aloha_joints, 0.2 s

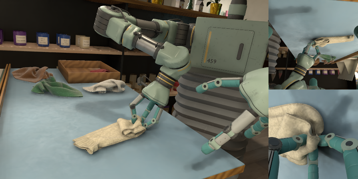R joints 96 29 -113 128 -149 113 113, 429 -180 21, 28 -31 -91, -60 68 -42, 12, tips 0 -17 144, 11 7 142, -11 6 142. L joints 92 25 -88 63 -84 104 7, 556 67 152, -30 -57 -77, 94 -6 -32, 142, tips 0 82 147, 71 -41 147, -71 -41 147. Torso joints 285. Base. Camera 996 91 320, -85 -45 -28, -50 86 10
[1.599, 0.443, -1.529, 1.098, -1.462, 1.820, 0.120, 1.00, 0.000, 0.082, 0.147, 0.071, -0.041, 0.147, -0.071, -0.041, 0.147, 1.674, 0.503, -1.976, 2.240, -2.603, 1.971, 1.977, 0.09, 0.000, -0.017, 0.144, 0.011, 0.007, 0.142, -0.011, 0.006, 0.142, 0.285, 0.000, 0.000, 0.000]

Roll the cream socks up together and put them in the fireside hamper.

[1.599, 0.442, -1.529, 1.098, -1.462, 1.820, 0.120, 1.00, 0.000, 0.082, 0.147, 0.071, -0.041, 0.147, -0.071, -0.041, 0.147, 1.674, 0.503, -1.976, 2.240, -2.603, 1.971, 1.977, 0.00, 0.000, -0.012, 0.142, 0.006, 0.004, 0.140, -0.006, 0.004, 0.140, 0.285, 0.000, 0.000, 0.000]
